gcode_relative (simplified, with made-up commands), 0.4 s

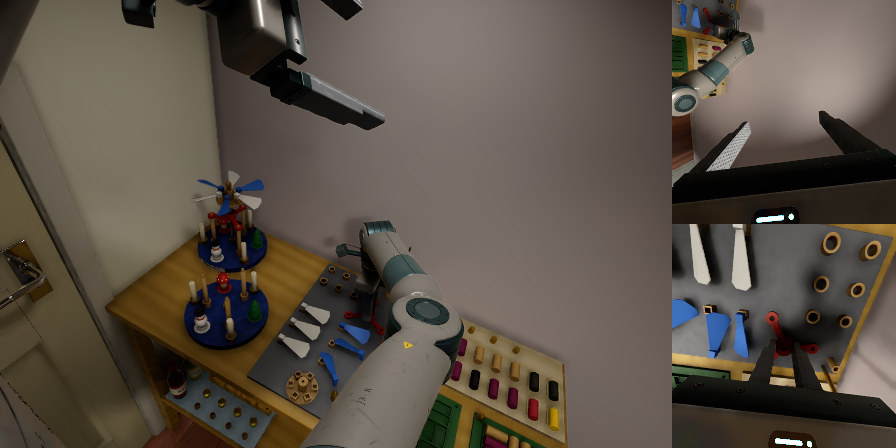R 751 -50 832, 2 -11 -99, 98 19 0, 29. L 518 -39 1504, 87 -20 -44, 46 64 61, 128. Base. Camera 163 -259 1610, 66 40 -63, 60 -79 12

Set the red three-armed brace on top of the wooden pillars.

T1 G91 G1 X-10.3 Y12.5 Z31.0 A0.0 B-0.4 C-0.5 S0.2
